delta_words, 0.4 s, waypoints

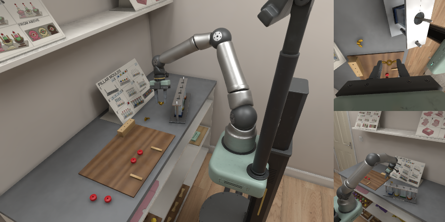R -67 688 1101, 1 93 -37, 93 -14 -33, 41. Camera 1671, -3 57 82, 100 5 0

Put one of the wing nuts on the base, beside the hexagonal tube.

R right 47 up 40 away 106 tipaway 22 cw 5 tipright 12 close 40
